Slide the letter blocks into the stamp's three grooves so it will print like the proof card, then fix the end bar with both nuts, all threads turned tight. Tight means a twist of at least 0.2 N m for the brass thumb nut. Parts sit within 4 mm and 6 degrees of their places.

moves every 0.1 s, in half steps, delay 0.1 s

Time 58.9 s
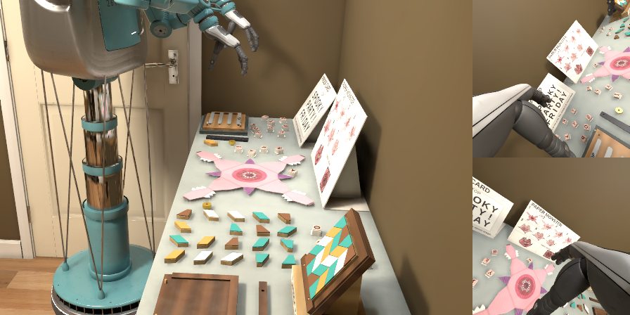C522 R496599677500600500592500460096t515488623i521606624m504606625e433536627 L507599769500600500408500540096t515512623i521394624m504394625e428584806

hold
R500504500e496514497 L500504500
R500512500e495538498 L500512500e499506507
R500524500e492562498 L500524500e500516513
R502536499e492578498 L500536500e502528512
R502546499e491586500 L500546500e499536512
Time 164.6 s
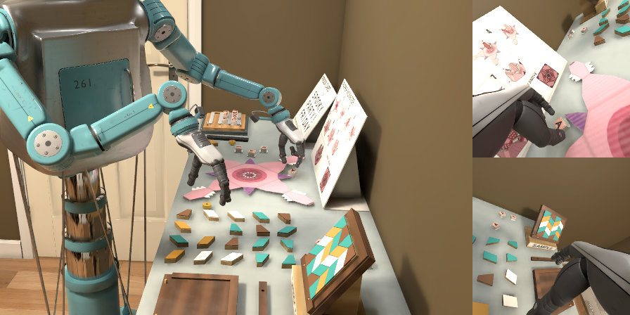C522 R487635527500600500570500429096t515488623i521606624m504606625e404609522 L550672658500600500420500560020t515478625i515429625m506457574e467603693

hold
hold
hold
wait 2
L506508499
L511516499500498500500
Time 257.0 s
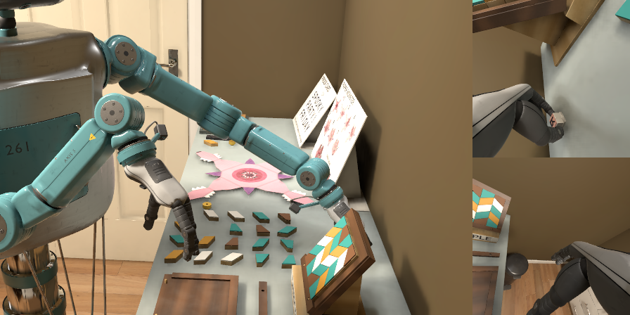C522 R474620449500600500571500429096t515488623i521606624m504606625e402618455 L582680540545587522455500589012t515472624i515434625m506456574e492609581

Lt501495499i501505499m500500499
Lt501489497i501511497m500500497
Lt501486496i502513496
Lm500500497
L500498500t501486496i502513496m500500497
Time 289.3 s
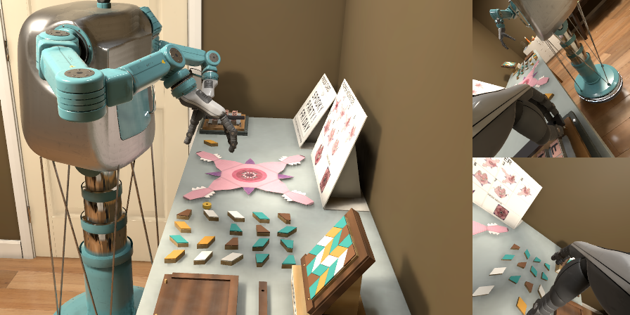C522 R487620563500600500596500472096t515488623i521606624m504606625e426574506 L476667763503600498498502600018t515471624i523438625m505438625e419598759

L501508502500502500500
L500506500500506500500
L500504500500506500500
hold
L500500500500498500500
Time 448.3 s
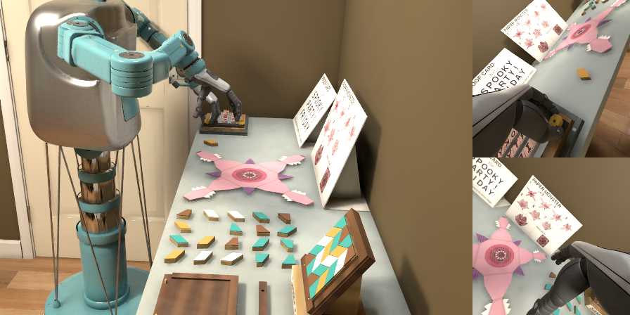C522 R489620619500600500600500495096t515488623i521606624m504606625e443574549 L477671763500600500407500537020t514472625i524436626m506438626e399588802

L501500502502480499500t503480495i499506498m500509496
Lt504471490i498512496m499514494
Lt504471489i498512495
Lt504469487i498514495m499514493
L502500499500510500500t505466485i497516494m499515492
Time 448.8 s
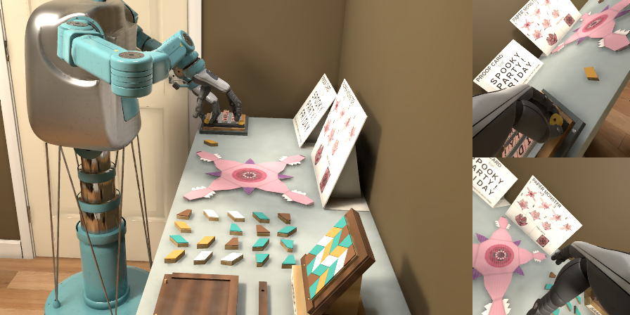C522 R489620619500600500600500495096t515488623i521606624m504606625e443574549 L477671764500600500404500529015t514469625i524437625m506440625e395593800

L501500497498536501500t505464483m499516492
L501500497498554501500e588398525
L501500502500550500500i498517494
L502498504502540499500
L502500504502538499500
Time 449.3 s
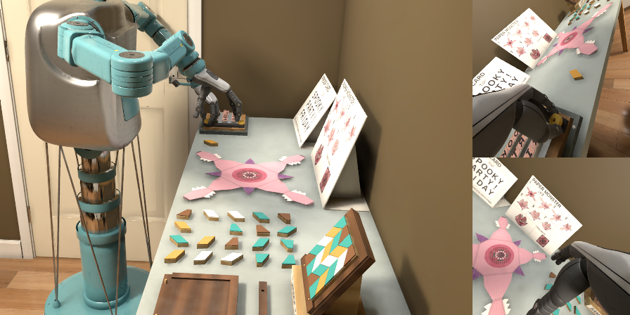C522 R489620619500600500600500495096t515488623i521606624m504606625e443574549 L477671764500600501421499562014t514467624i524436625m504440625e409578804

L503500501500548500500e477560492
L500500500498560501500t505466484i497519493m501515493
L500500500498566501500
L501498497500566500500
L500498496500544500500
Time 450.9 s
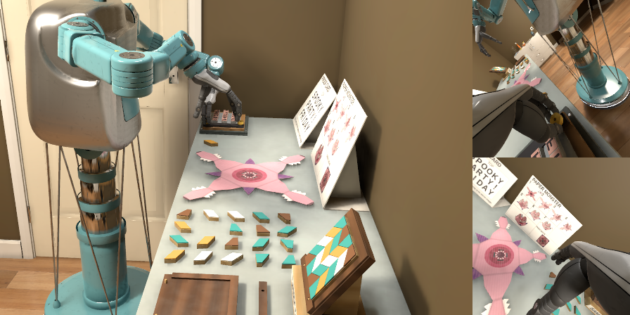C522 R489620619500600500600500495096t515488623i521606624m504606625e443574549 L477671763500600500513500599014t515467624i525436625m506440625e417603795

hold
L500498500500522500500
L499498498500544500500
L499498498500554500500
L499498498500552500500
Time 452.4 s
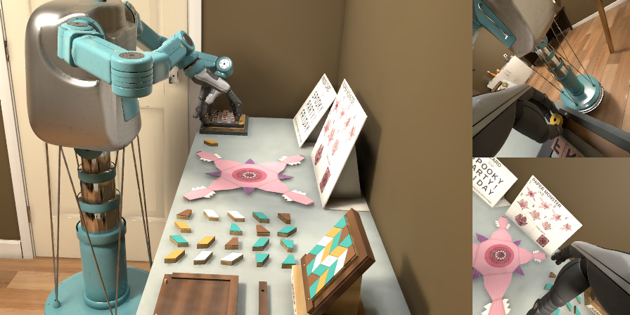C522 R489620619500600500600500495096t515488623i521606624m504606625e443574549 L477671763501600500549500587019t515470625i524434625m506438626e425607791

L497500504501478502500t500502500i500498500m500498500
L496500502501444502500t500506499i500494499m500494499
L498502501500408500500t501507500i500494500m500492499
L498500501499390498500t501505500i500496500m501492499e421442543
L500500500499388498500i500501500m500497500
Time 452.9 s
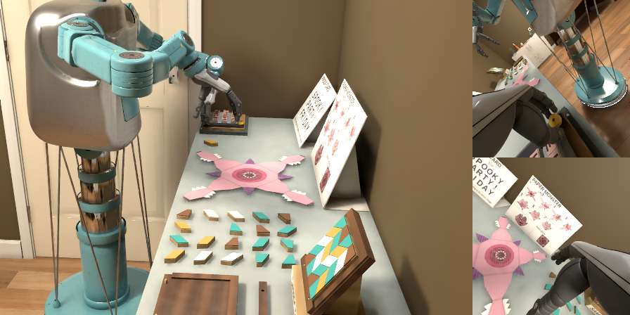C522 R489620619500600500600500495096t515488623i521606624m504606625e443574549 L476671764500600501492499600033t515476624i524428625m506429625e412600797

L503498501499396498500m500501500
L503500501499406498500
L502498499499422498500t500495500i500503500m500503500e514404522
L500498496499446498500i500504500m500504500
L500498496497466499500t500495500m500504500
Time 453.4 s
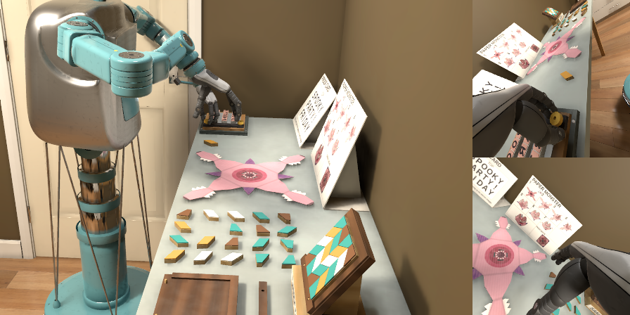C522 R489620619500600500600500495096t515488623i521606624m504606625e443574549 L476671764499600501426498567027t515473624i524431625m506432625e409578804

L501500497497472499500t500496500i500504500m500504500
L499500498500472500500t500496500i500504500m500504500
L499500498500474500500t500496500i500504500m500504500
L500500500500474500500t500501500i499499500m500504500
L500500500499472498500m500504500
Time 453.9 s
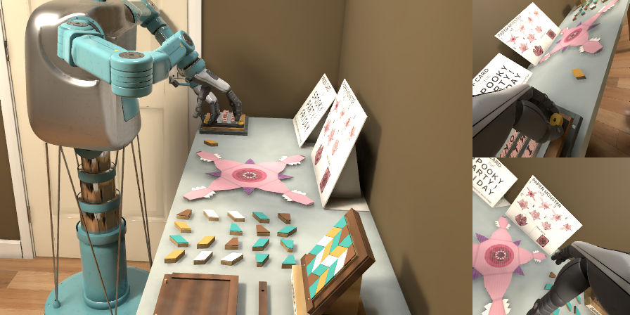C522 R489620619500600500600500495096t515488623i521606624m504606625e443574549 L476671764499600501412499547019t514470625i524435625m506437625e412573804

L500500500499472498500t501489497i499505499m500503499
L502500499500476500500t502477493i499512497m500509496
L502500499500480500500t502480494i499510498m500508496
L502498499499488498500t503479493i499509497m500509496
Lt505476491i498510497m499510495
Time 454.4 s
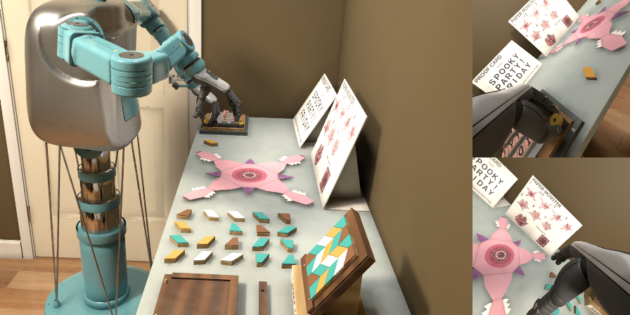C522 R489620619500600500600500495096t515488623i521606624m504606625e443574549 L476671764500600500404500529016t513469624i524437625m507438625e412574804

L500500500500500500500t505474490i498511496m499511494
L500500500500504500500t506473489i498512496m499512494
L500498500500512500500t506470487i498514495m499513494
L500498500501522502500t507467485i497515494m499514493
L502500499501528502500t506472489i497513496m499512495e498502501
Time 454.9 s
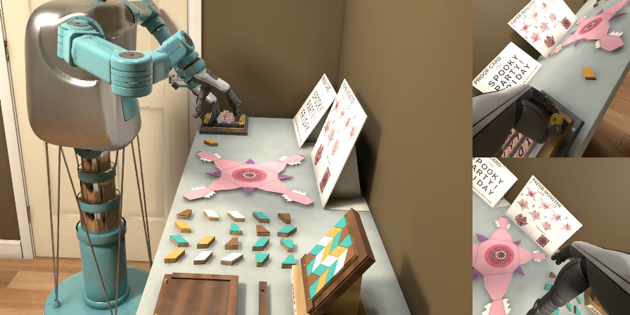C522 R489620619500600500600500495096t515488623i521606624m504606625e443574549 L476671764499600500407499537015t514467624i524436625m506439625e413573804

L502500499500528500500t505473489i497514495e496506500
L500498500500528500500t505471488i498515495e496508500
L500500500500528500500t504468486i498517494m500513494
L502500499500526500500t503468485i498518493
L499500498500526500500t502466484i498519493
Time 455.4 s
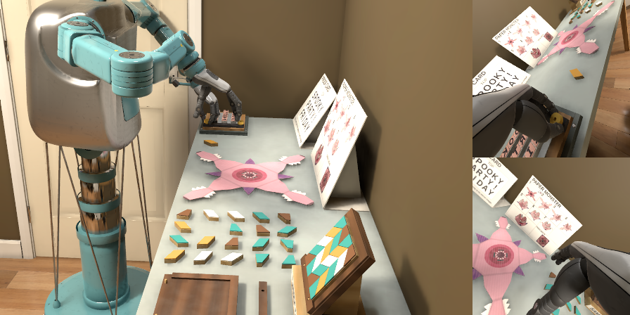C522 R489620619500600500600500495096t515488623i521606624m504606625e443574549 L476671764499600500419499559014t517468624i523435625m505441624e410576804

L499500498500526500500
L499500498500532500500
L499500498500546500500
L499500498500560500500
L499498498500566500500
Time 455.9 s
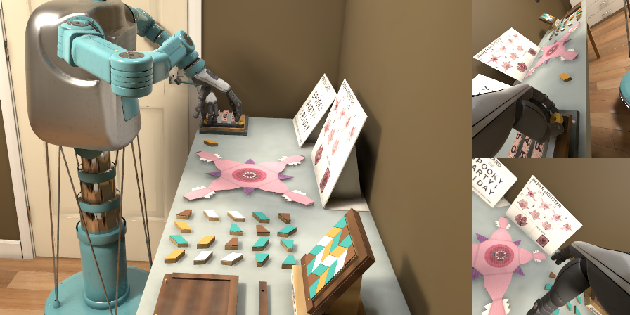C522 R489620619500600500600500495096t515488623i521606624m504606625e443574549 L477671764500600500445499583014t518467624i524435625m505441624e407588802

L498498496500560500500t500467484
L496498497500536500500
hold
hold
Lt497467485
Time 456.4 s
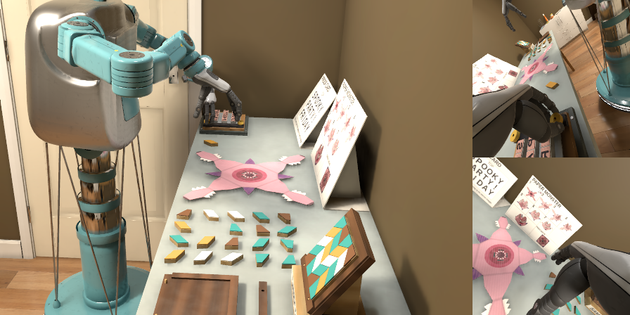C522 R489620619500600500600500495096t515488623i521606624m504606625e443574549 L477671764500600500470500595015t519468624i524435625m505441625e409595800

Lt497478492i497513496m501507497
Lt499495498i499503499m500502499
Lt500501500i500499500m500499500
L496500500500498500500t500501500i500499500m500499500
L496500500500494500500t500501500i500498500m500498500
L496500500503488501500t500501500i500497500m500498500
L497500499503478501500t499507500i500494500m500492500
L498500501500458500500t497507500i500496500m501490500
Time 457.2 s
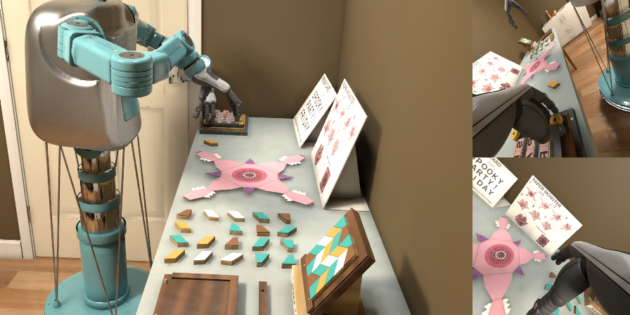C522 R489620619500600500600500495096t515488623i521606624m504606625e443574549 L476671763500600500461500592024t519472624i525431625m504437625e408593801

L499502503500442500500t496495500i499505500m502498501
L499502503502444499500t497494500i499506500m502499501
L501500502502450499500t498494500i499506500m501499500
L501500502500458500500t500495500i500501500
L500500500500468500500t500495500
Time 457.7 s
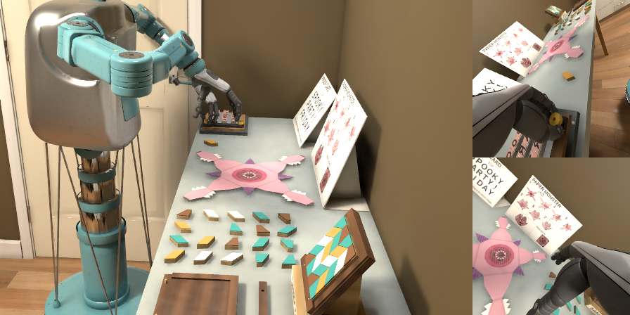C522 R489620619500600500600500495096t515488623i521606624m504606625e443574549 L476671764499600501424499565022t515469625i524433626m507431625e410577804

L501498497499480498500t501495498i500504499m500504499
L501498497497492499500t502482494i498511497m499510497
Lt503478491i498513496m499512496
L502498499500502500500t504477491i498513496
L500498500500510500500t506475490i498514495m500508497
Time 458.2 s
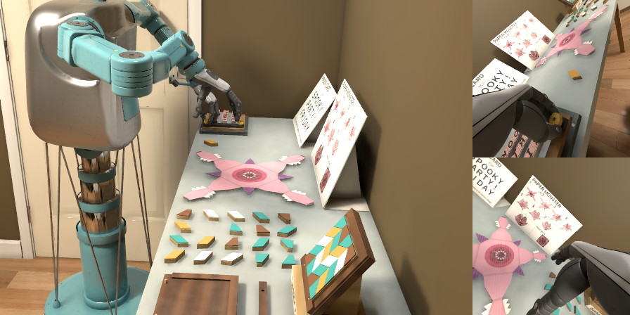C522 R489620619500600500600500495096t515488623i521606624m504606625e443574549 L476671764500600500419500559016t513467624i524435625m506436624e411575804

L502498499500520500500t507472488i498516494m500509496
L502498499500530500500t506473488
L501498497500534500500t505475489i497515495m500508497
L499498498500544500500t504472487i497517494m500509496
L498498496500556500500t504469485i497519493m500510496
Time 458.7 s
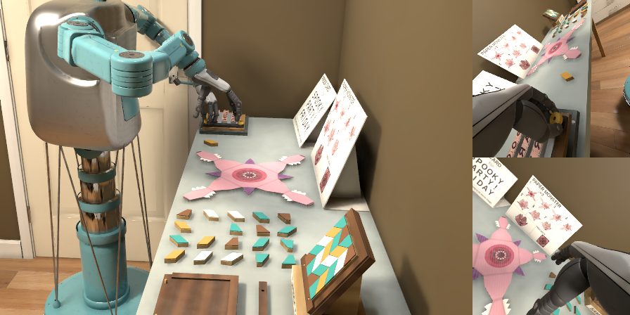C522 R489620619500600500600500495096t515488623i521606624m504606625e443574549 L476671764500600501438500578015t517466624i524434625m506438623e407584803

L498498496498562501500t503469485i497520493
L497498495499564503500t501469485
L494498494501548502500t499469485i497521492m500507497
hold
Lt495469485m500505497
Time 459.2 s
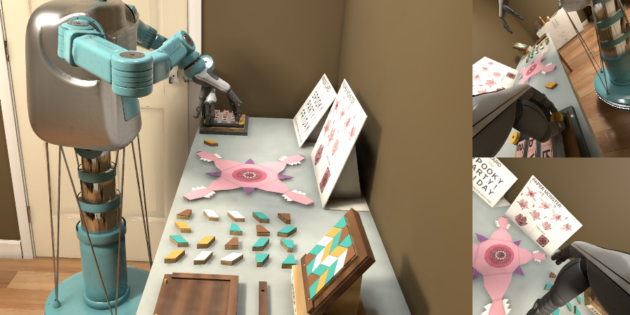C522 R489620619500600500600500495096t515488623i521606624m504606625e443574549 L477671764501600501475500597014t522466623i522433625m506441623e409596799

L493498495499504503500
hold
Lt494469485
Lt498473488i499520494m500504498
Lt497487496i500509498m500502499
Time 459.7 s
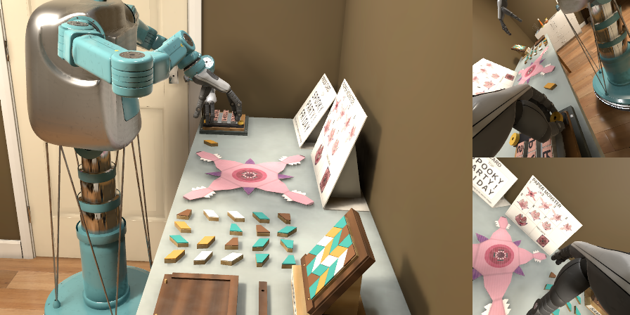C522 R489620619500600500600500495096t515488623i521606624m504606625e443574549 L477671764500600500476500597014t521466624i522433625m505441623e410597799

L493498495501500502500t501500500i500499500m501500500
Lt500501500m500499500
L491498496500498500500t500501500i500498500m500498500
L494500497498494501500t499501500i500498500m500498500
L495500498499486503500t500502499i500496500m500496500
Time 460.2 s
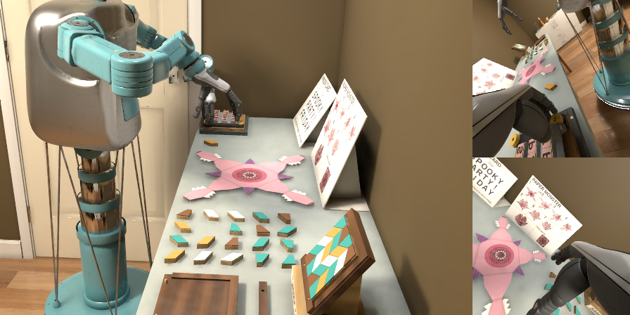C522 R489620619500600500600500495096t515488623i521606624m504606625e443574549 L476671763501600500474500596021t521470624i522431626m505438623e409596799

L496502500501466502500t497506500m501493501e489466513
L498502501501442502500t495507500i501499500m501491502
L498500501500436500500t495505501i501502500m501493502
L500500500500444500500t497501500i501502500m500498501
L502500499500452500500m500501500
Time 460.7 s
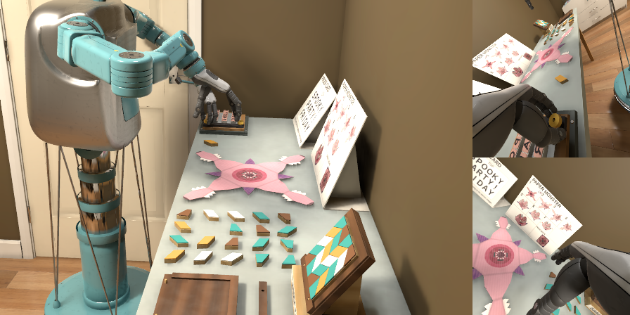C522 R489620619500600500600500495096t515488623i521606624m504606625e443574549 L476671764499600501435499576033t516477625i523430626m506429625e408582803

L503500501499458498500
L500500500499466498500t499500500
L499500498500472500500
L499500498500474500500
L502498499500474500500
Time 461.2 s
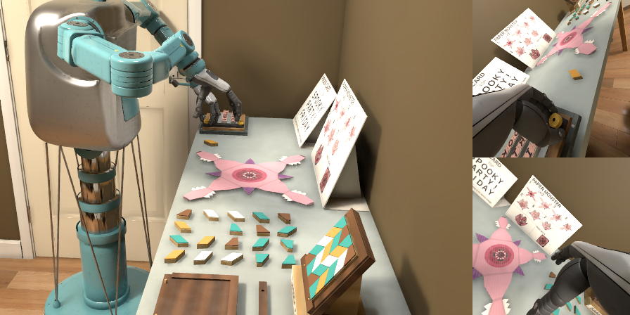C522 R489620619500600500600500495096t515488623i521606624m504606625e443574549 L476671763500600501415499553031t515476624i523430626m506430625e412574804

L500500500498474501500
L502500499500478500500
L502498499499488498500
hold
L501500502
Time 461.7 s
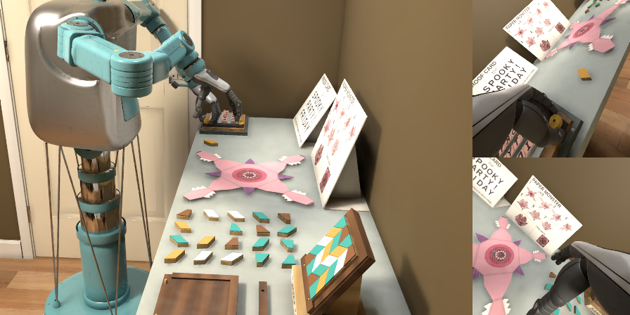C522 R489620619500600500600500495096t515488623i521606624m504606625e443574549 L476671763500600500408500540031t515476624i523430626m506430625e412573804

hold
hold
hold
L500500500500498500500t500495500i500506500m500505500
L500500500500496500500
L500500500500496500500t500495500i500506500m500505500
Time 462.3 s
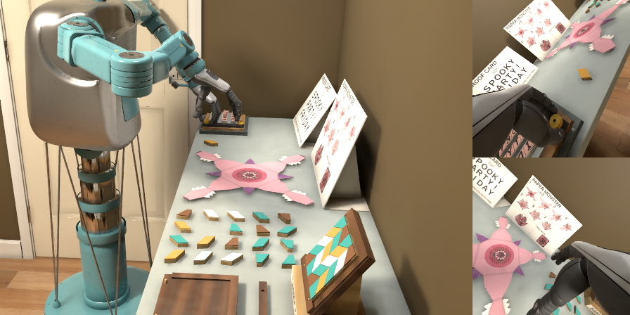C522 R489620619500600500600500495096t515488623i521606624m504606625e443574549 L476671763500600500408500539026t515474624i523433626m506432625e412573804

Lt500496500i500506500m500505500
Lt500496500i500501499m500505500
Lt500501500m500505500
L500500500500502500500t501493498i499507498m500502499
L500500500501504502500t502480494i498514497m500508496
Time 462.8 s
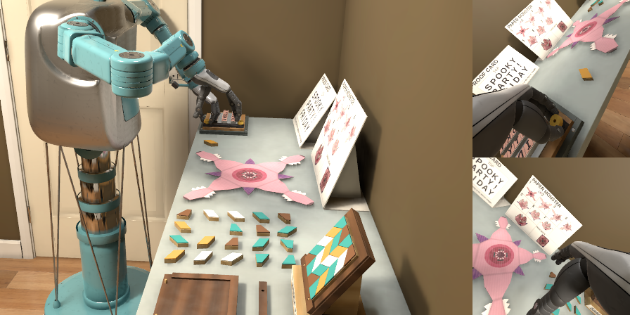C522 R489620619500600500600500495096t515488623i521606624m504606625e443574549 L476671763500600500407500538020t515472625i524436625m506438626e412573804

L498502501501512502500t503473490i498516495m499511494
L498502501500522500500i498515495
L498500501500526500500i498515495
L500500500500526500500i497516495m500511496e496506500
L500500500502528499500t501475490i497516494m501511495e491516500
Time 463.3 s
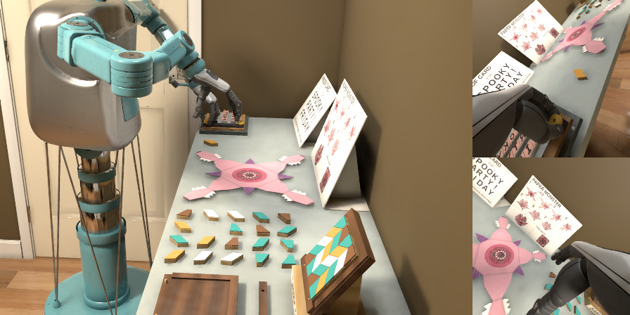C522 R489620619500600500600500495096t515488623i521606624m504606625e443574549 L476671763499600500414499552015t517468624i525438626m505439624e412574804

L500500500502528499500t500472488i496518493m500512494e490518499
L500500500500530500500t500468486i496520492m500513493e489520497
L499500498500534500500t499467485i496521492m500514493
L499500498500544500500t498467485m500513494
L496500497500542500500t496467485e487544493
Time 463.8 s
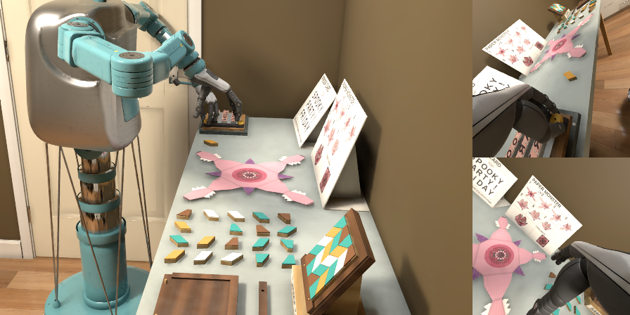C522 R489620619500600500600500495096t515488623i521606624m504606625e443574549 L477671764500600501431500573013t522468624i526438626m506441624e408582803

L496500497500526500500t494468485
hold
L496498497500504500500
Lt492468485
hold
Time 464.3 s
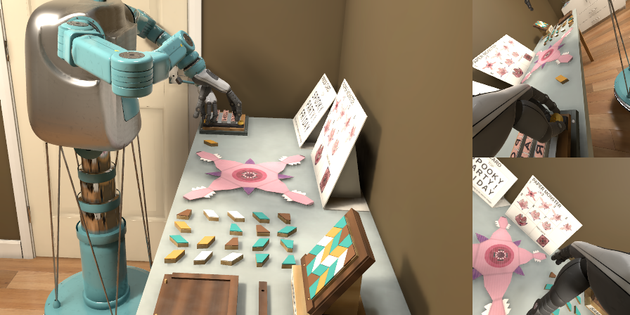C522 R489620619500600500600500495096t515488623i521606624m504606625e443574549 L477671764500600500443500582013t522467624i527438626m504442624e408585803

L496500497501510502500
L496500497501532502500t491468485
L496500497500542500500
L496500497500530500500
Lt489468485i494522491
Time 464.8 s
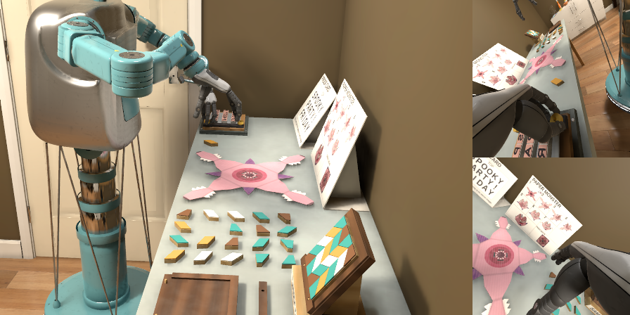C522 R489620619500600500600500495096t515488623i521606624m504606625e443574549 L477671764500600500460500592013t522467624i527438626m504442624e408591801

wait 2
Lt496481493i496514495m501507497
L496498497t498497499i499502499m500501499
Lt500501500i500499500m500499500
Lt499501500i501499500m500498500
Lt499501500i501498500m500498500
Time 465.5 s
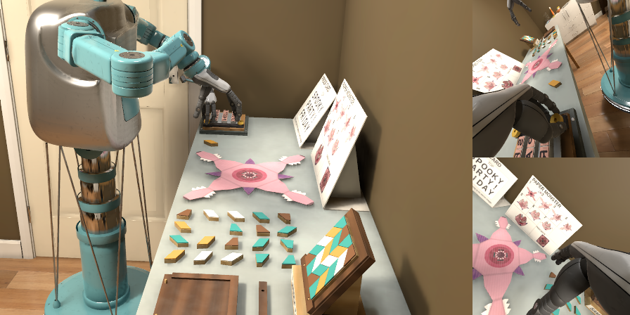C522 R489620619500600500600500495096t515488623i521606624m504606625e443574549 L477671763500600500462500593017t523470624i526436626m504440624e408592801

Lt499502500i500497500m500498500
Lt497507500i499493500m500493500
Lt495508500i498493499m501489500
Lt494506500m502491500
Lt496502500i499498499m502496500
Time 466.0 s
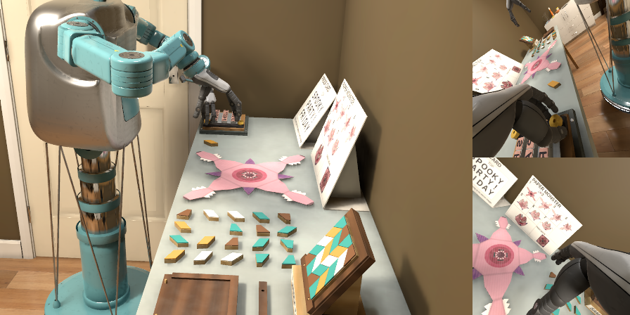C522 R489620619500600500600500495096t515488623i521606624m504606625e443574549 L476671763500600500463500593034t518478624i525428625m505429624e408591801

Lt497500500i499500500m501500501
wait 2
L500498500
L500494500m501500500
L500486500
L500474500t500505500i500496500m500495500
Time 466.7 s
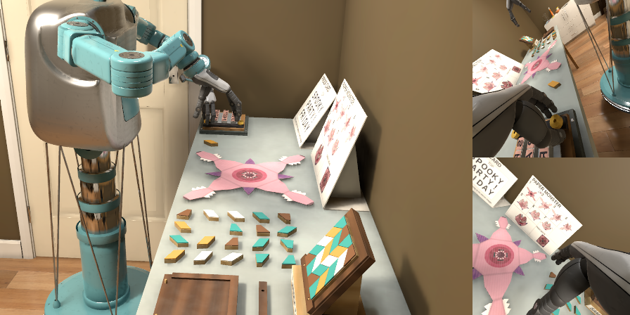C522 R489620619500600500600500495096t515488623i521606624m504606625e443574549 L476670763500600500463500593034t516478624i524428625m506429625e408590801

L498456501t500511500i500490500m500489500
L496442500t500513500i500487500m500487500e523400517
L492444498e549360507
L490450499e549368494
L486452503
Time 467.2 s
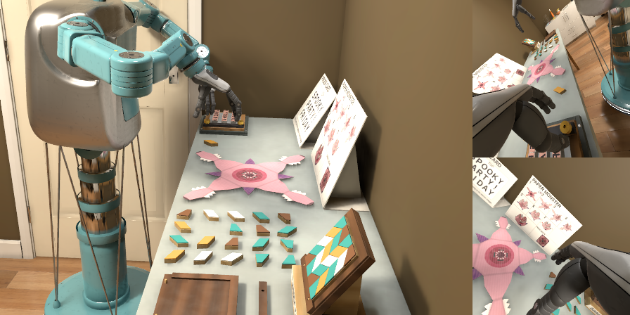C522 R489620619500600500600500495096t515488623i521606624m504606625e443574549 L475658763500600501463499593060t515491624i524415625m507416625e416564803

L471442504
L454436504e469422489
L446434504e449430489
L443438503e439442488
L451452501e444458489
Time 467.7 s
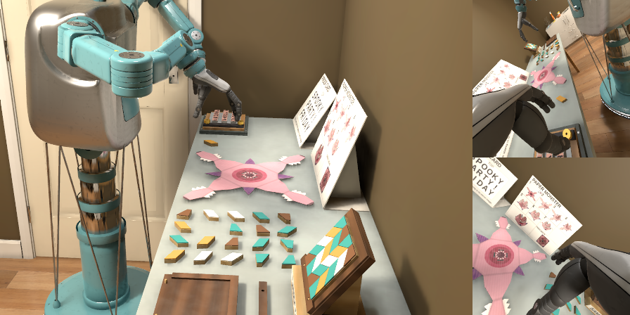C522 R489620619500600500600500495096t515488623i521606624m504606625e443574549 L465642764500600500462500593062t515491624i524415625m507415625e407543800

L466466500e455474492
L482482501e478492496
hold
hold
hold
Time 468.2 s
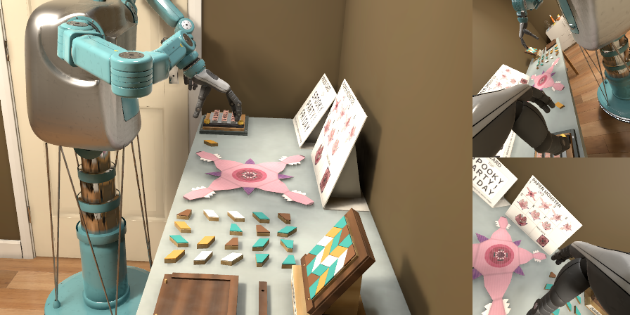C522 R489620619500600500600500495096t515488623i521606624m504606625e443574549 L459636764500600500463500593062t515491624i524415625m507415625e401540799

hold
hold
hold
hold
hold
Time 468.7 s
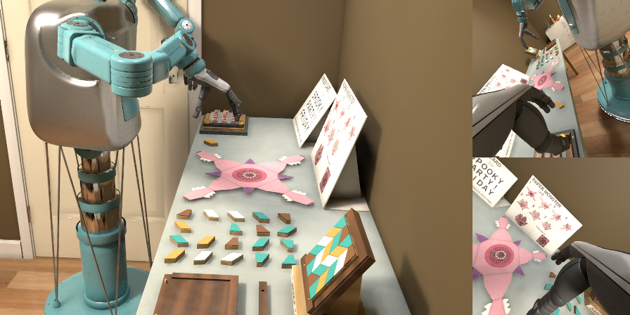C522 R489620619500600500600500495096t515488623i521606624m504606625e443574549 L459636764500600500463500593062t515491624i524415625m507415625e401540799

hold
hold
hold
hold
hold
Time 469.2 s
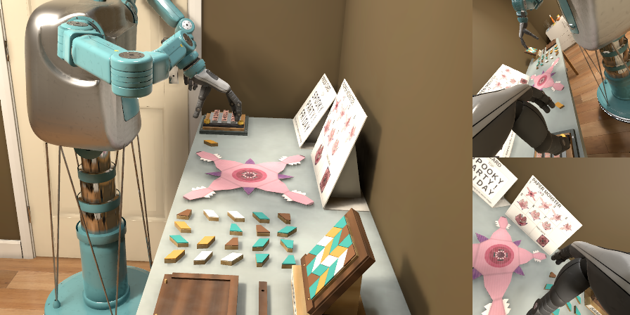C522 R489620619500600500600500495096t515488623i521606624m504606625e443574549 L459636764500600500463500593062t515491624i524415625m507415625e401540799

done
